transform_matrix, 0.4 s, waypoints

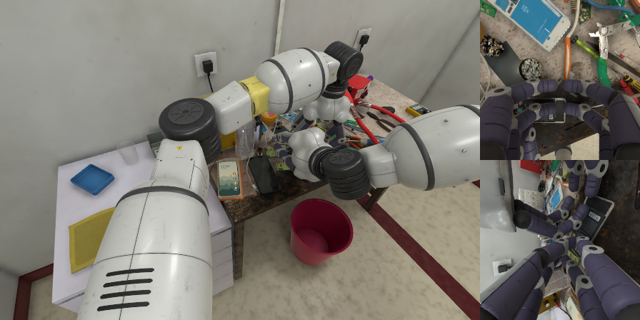R 774 161 834, 82 29 -49, -42 -27 -87, 0, tips 30 30 228, 29 49 253, -29 15 248, -29 -15 248. L 845 46 767, 5 0 -100, 0 -100 0, 9, tips 29 18 210, 29 -17 210, -29 -20 212, -29 20 212. Camera 146 267 1400, 68 6 -73, 10 -99 1
right matrix: 0.380 -0.424 0.822 0.774 -0.920 -0.267 0.288 0.161 0.098 -0.866 -0.491 0.834; gripper: 0.000; thumb: 0.030 0.030 0.228; index: 0.029 0.049 0.253; middle: -0.029 0.015 0.248; ring: -0.029 -0.015 0.248
left matrix: 0.999 0.001 0.046 0.845 0.001 -1.000 0.001 0.046 0.046 -0.001 -0.999 0.767; gripper: 0.009; thumb: 0.029 0.018 0.210; index: 0.029 -0.017 0.210; middle: -0.029 -0.020 0.212; ring: -0.029 0.020 0.212

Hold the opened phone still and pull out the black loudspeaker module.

right matrix: 0.382 -0.443 0.811 0.777 -0.921 -0.248 0.299 0.160 0.068 -0.862 -0.503 0.820; thumb: 0.030 0.062 0.201; index: 0.029 0.033 0.252
left matrix: 0.999 0.001 0.054 0.846 0.001 -1.000 -0.005 0.046 0.054 0.005 -0.999 0.767; middle: -0.029 -0.008 0.206; ring: -0.029 0.008 0.205
